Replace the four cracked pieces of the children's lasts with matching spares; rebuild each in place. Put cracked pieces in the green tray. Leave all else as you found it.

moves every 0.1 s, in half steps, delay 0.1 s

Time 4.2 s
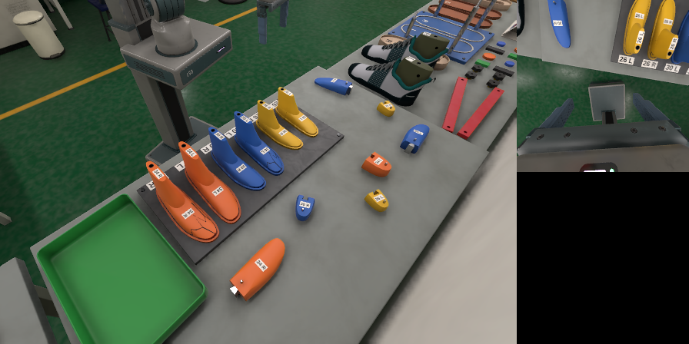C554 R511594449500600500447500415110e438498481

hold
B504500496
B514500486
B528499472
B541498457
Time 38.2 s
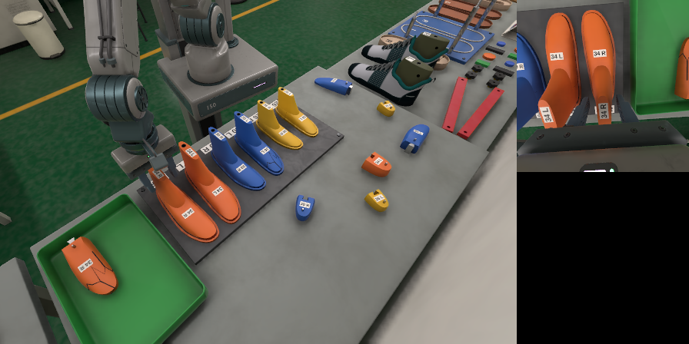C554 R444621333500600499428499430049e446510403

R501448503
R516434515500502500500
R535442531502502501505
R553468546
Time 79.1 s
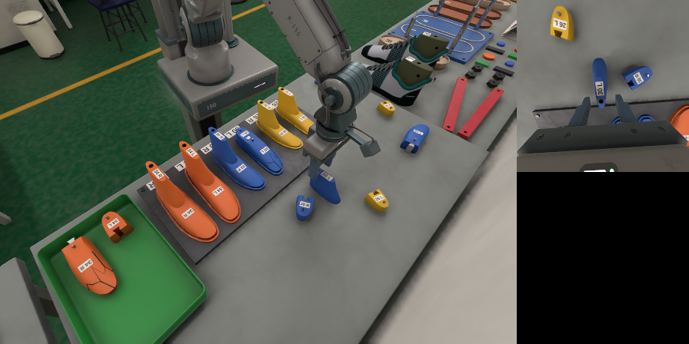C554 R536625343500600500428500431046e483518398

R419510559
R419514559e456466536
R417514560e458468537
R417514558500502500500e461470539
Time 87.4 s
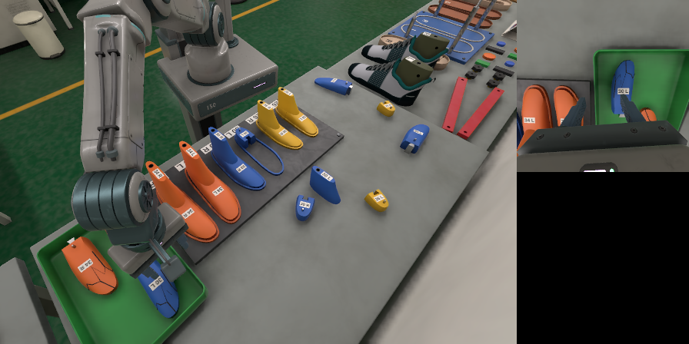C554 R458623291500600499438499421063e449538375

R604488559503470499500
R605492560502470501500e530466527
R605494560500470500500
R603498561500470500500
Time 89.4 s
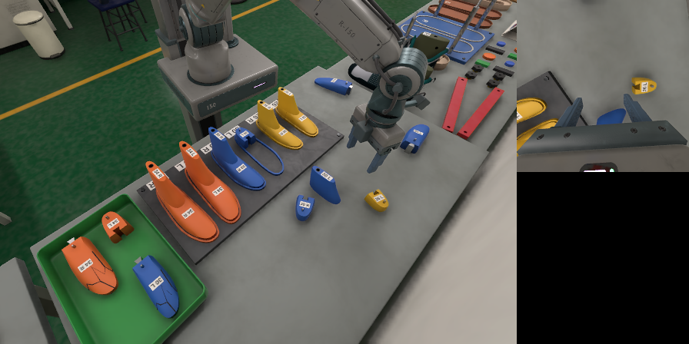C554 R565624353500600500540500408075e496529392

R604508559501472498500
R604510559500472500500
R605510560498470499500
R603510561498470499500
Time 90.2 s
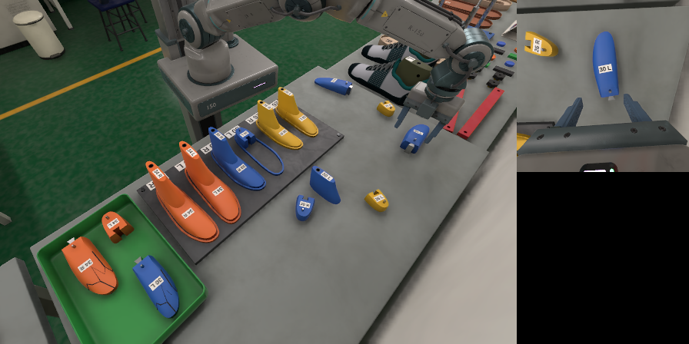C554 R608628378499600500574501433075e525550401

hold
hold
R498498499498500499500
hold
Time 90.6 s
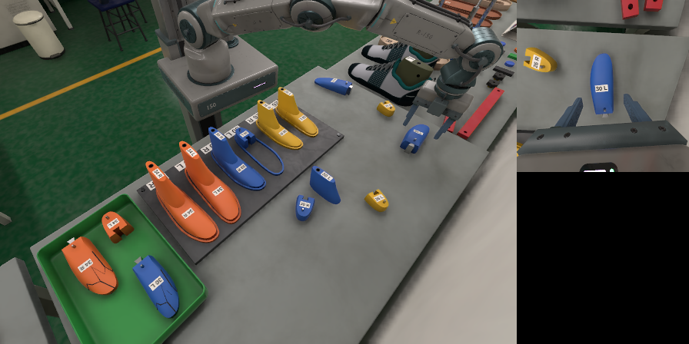C554 R614629381500600501578500437075e530556404

hold
hold
R499524502
R501548503
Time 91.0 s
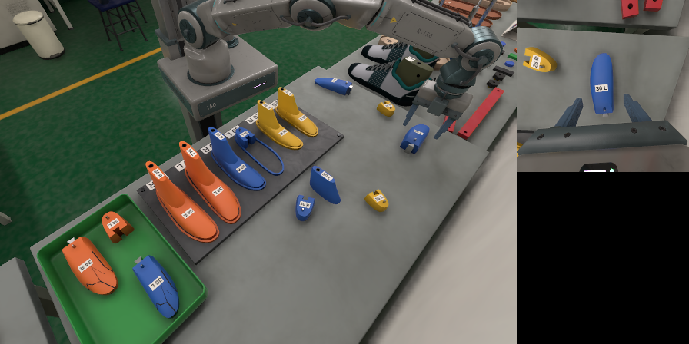C554 R614629381500600500578500437075e530555404

R499554502
R499538502
R499518502
hold
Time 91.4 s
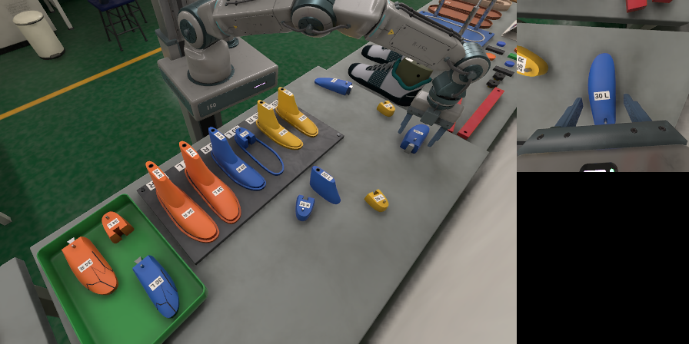C554 R614638382500600500578500437075e531559404

R500500500
R498500499500500500460
R500498500500500500460
R500500500500500500460
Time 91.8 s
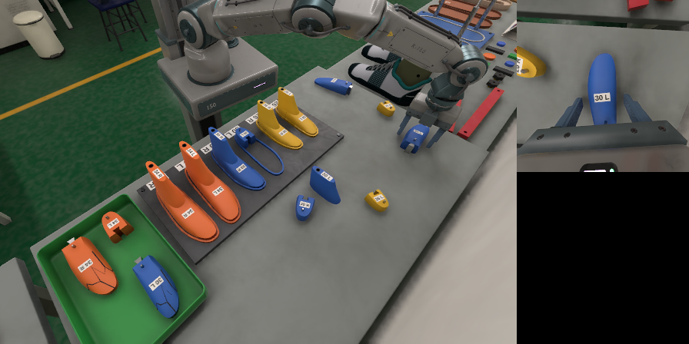C554 R614639382500600500578500437075e531559404

R500500500500500500460
R500500500500500500490
R500500500500500500490
R500500500500500500490
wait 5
R484484498500506500500
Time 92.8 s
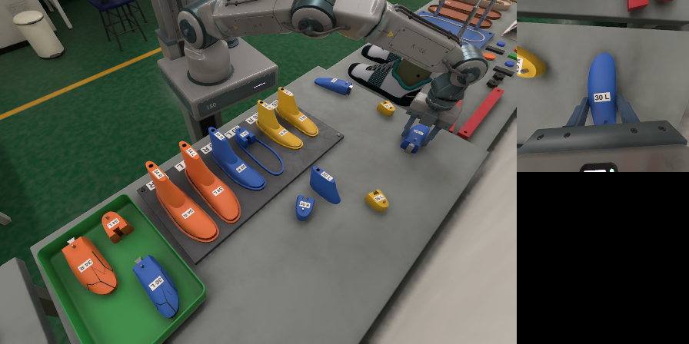C554 R614639382500600500578500437050e531559404

R463470496500516500500
R431464490501530498500
R406472487502540501500e426412476
R392478486502546501500e421412478
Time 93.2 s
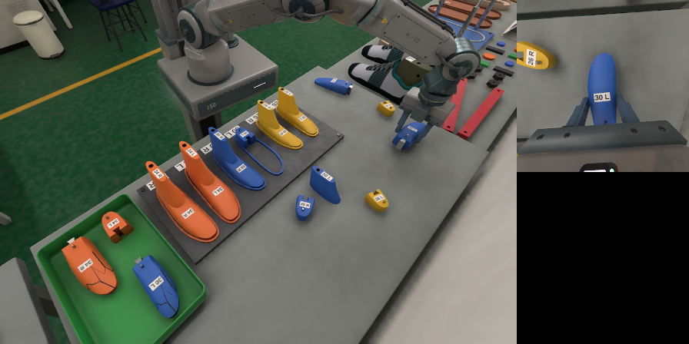C554 R604634381501600500568499427050e525550402

R389480487502546501500
R389482487500548500500
R390484485500548500500
R392486486500548500500
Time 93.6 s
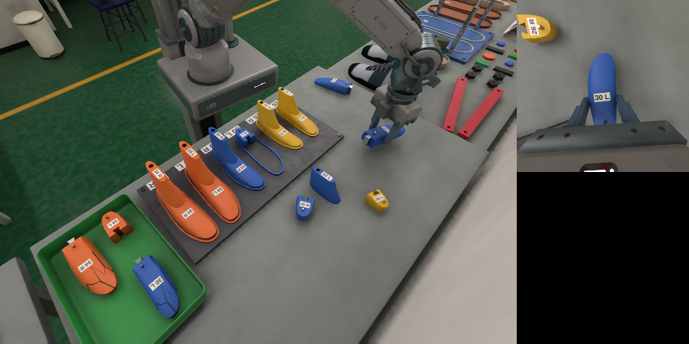C554 R584631378501600500544500410050e509532399

R389486487501548503500
R389486487501548503500
R390488485502548501500
R392488486500546500500
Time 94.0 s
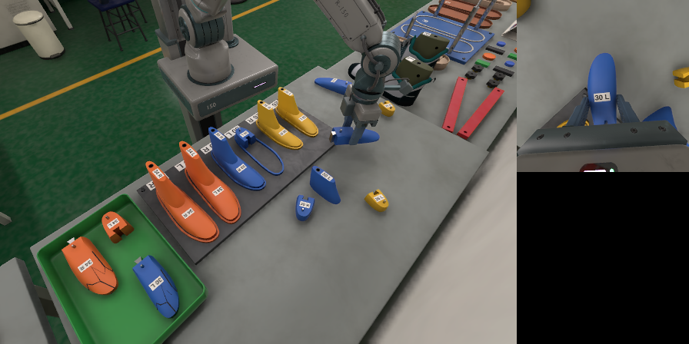C554 R559628375500600500506500400050e496519403

R390488485500546500500
R391488488500548500500
R389490487501548503500
R391490488501548503500
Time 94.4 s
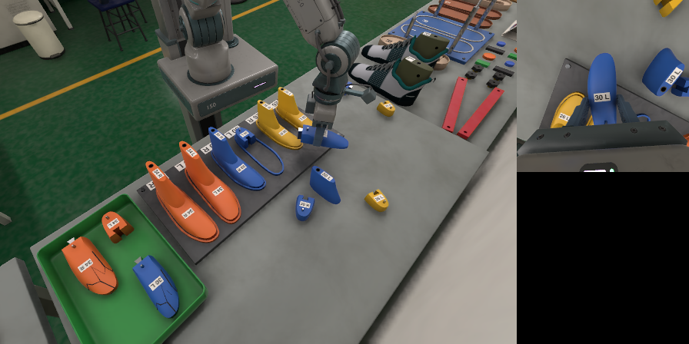C554 R537626373501600500472500404050e483510409

R390492485500548500500
R390492485500548500500
R391494488500546500500
R404500488499542502500
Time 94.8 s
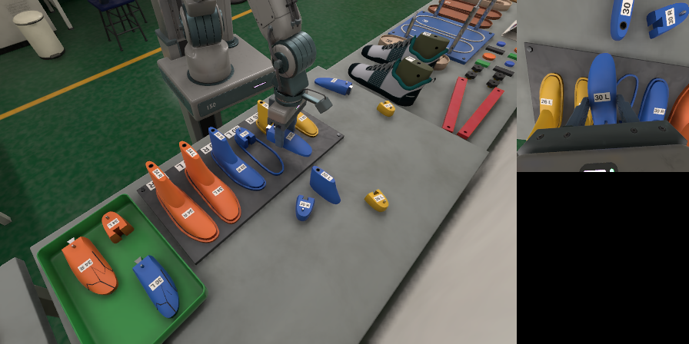C554 R517625370501600500445500417050e474504415

R419506492499536502500
R453506495502522501500
R482502497
hold
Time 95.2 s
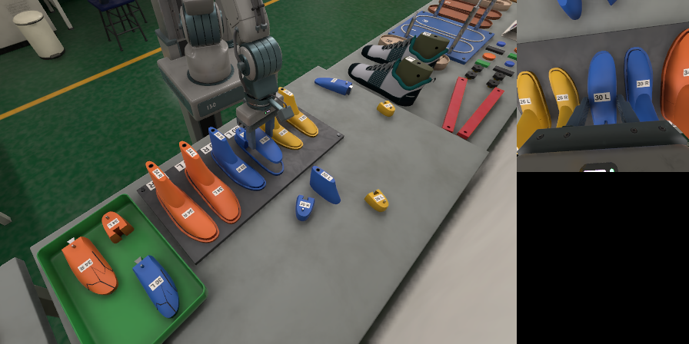C554 R500625368501600500425501433050e468502418

hold
hold
hold
R502508501499498502500
R503516503
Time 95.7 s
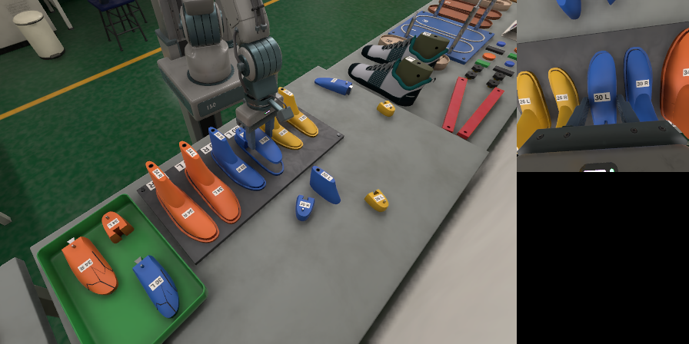C554 R500625368500600500426500433050e468502417

R503520503
R502518501
R500512500
hold
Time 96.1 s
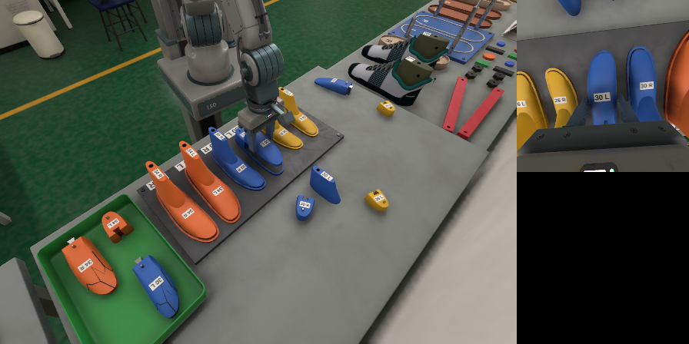C554 R501629368499600500426500433050e470503415

hold
hold
hold
R500510500
R499520502
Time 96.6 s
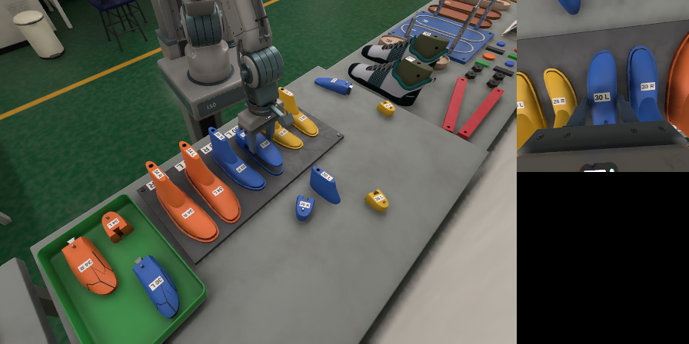C554 R501630368499600500426500433050e470504414

R499524502
R499522502
R500520500
R500516500
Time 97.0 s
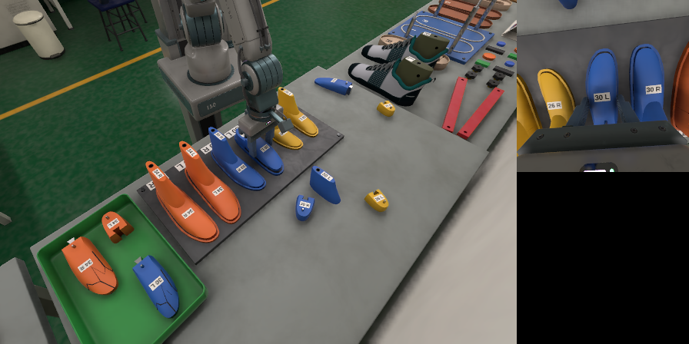C554 R501634369499600500426500433050e471505411

R500510500
hold
hold
hold
hold
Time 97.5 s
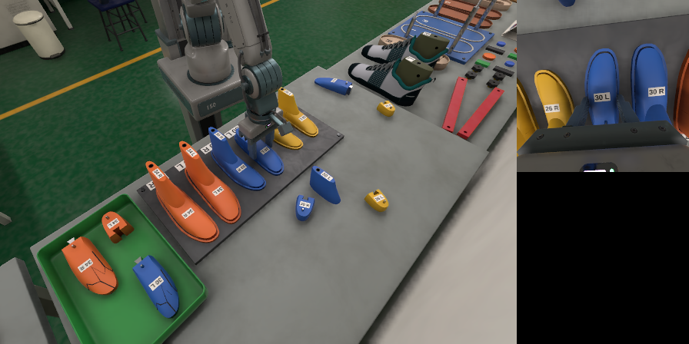C554 R501636369500600500426500433050e472506410

R500502500500500500513
hold
hold
hold
hold
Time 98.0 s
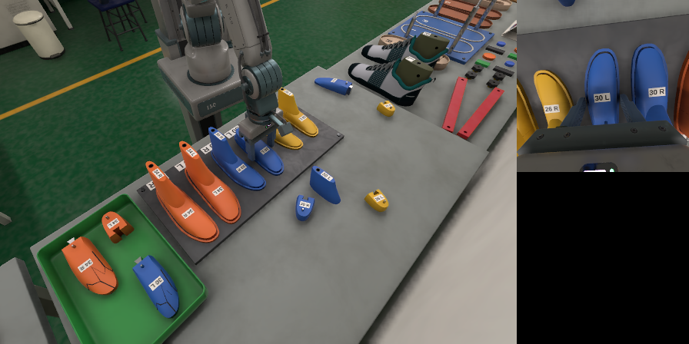C554 R501637369500600500426500433063e472506410

hold
R500470500
R506442496
R530438477
R558456456500498500488
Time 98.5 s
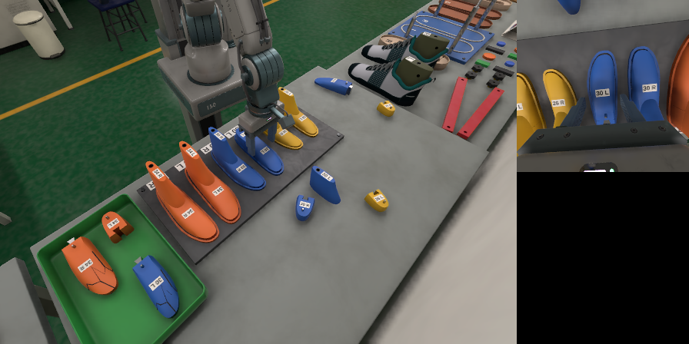C554 R501631368500600500426500433063e470504414

R578476442
R583486442
R583494442e534536451
R583500440
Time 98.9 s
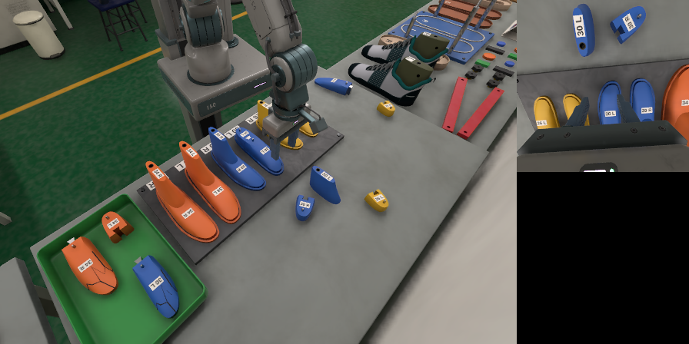C554 R517624357500600500427500432051e475507409

R583502440
R583500442
R577500446498498499500
R563500454
